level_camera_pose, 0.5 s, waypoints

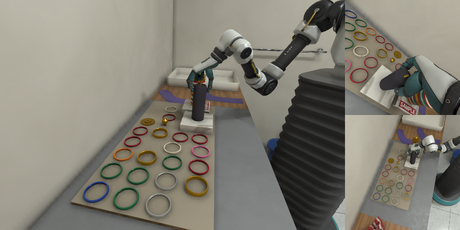R 124 243 734, 0 100 -1, -99 0 13, 53, tips 14 11 124, 24 79 125, 6 79 126, -10 41 59, -21 41 53. Base. Camera 438, 1 45 89, 100 -2 0
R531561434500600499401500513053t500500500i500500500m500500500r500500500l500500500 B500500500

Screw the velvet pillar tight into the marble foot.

R531561433500600501401500488064t500494500i500507500m500509500r500499503l500499503
